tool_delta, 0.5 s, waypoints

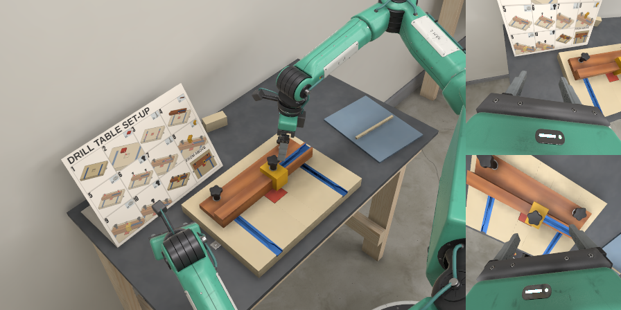R 73 1010 1012, -13 99 -2, 15 4 99, 105. L -220 995 706, -30 67 68, 92 2 38, 70. Base. Camera 2013, -5 72 69, 100 7 0

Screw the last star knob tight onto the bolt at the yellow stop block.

R420568416522551445505 L501501500500500500500 B500500500
